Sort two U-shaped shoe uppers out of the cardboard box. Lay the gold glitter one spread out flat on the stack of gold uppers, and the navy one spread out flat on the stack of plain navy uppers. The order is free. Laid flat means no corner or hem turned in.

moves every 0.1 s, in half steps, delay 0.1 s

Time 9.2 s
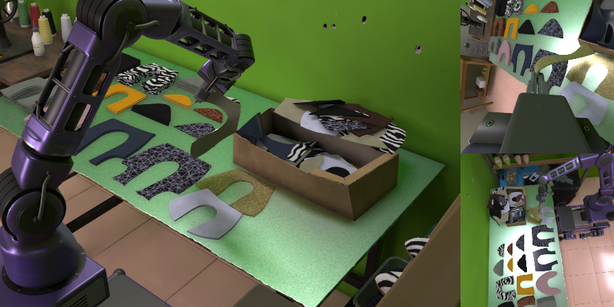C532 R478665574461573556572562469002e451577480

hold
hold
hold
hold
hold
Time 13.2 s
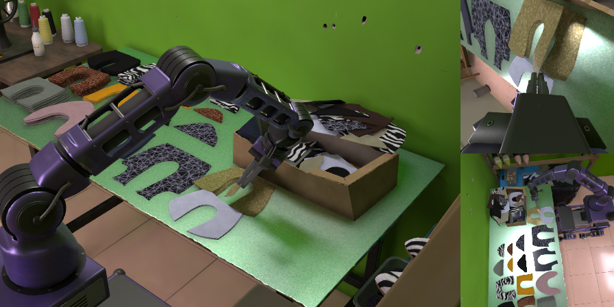C532 R506716549451585517577552464002e480613494

R527542479497502497500
R521536482
R517530486499502499500
R510518493
R504504499499500499500
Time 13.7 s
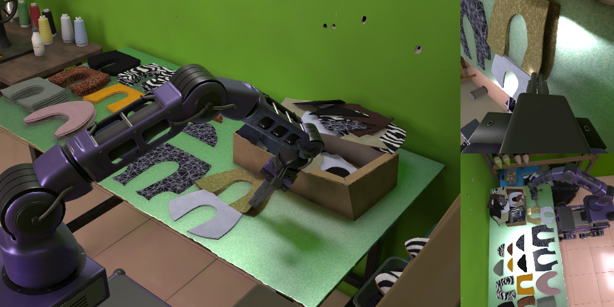C532 R513727544452586516578550462002e484621494

hold
hold
R499500501500500500520
hold
hold
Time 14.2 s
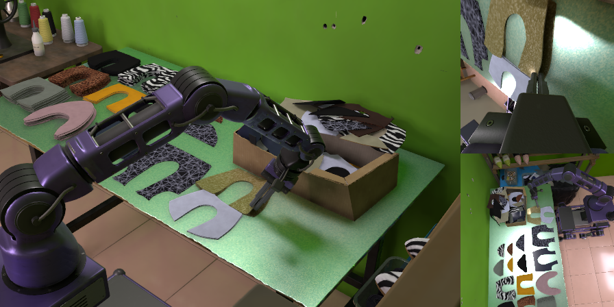C532 R513728544452587516578550461015e484621494

hold
R506498494
R516494487
R523484480
R526472477
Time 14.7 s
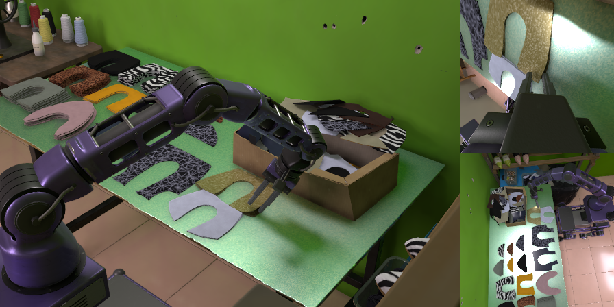C532 R515727542452587515578550461022e485622493

R523464480
R517466486
R509476492
R503490497
hold
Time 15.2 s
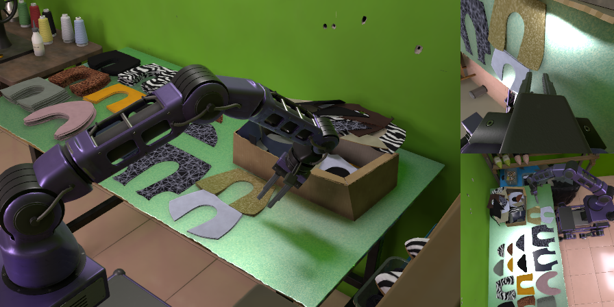C532 R520719538453587516578550461022e485619490

hold
R499488504499502496510
R497474508499504490500
R494458514496508482500
R493446518496510476500
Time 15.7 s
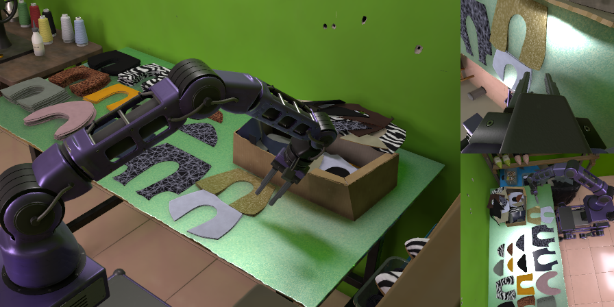C532 R520715539458589516579545459032e481611491

R487436527494512472500
R486434531494512469500
R484438538496512467500
R482446541496512467500
R476452549496510467500
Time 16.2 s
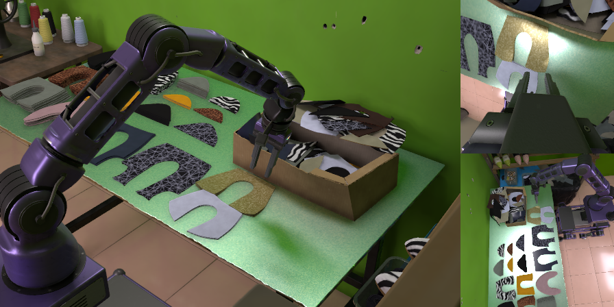C532 R516700547483597515583522449032e465593493

R473456555497510466500
R470464561499508465500
R467472564500506466500
R464478569500506466500
R463480571500506466500
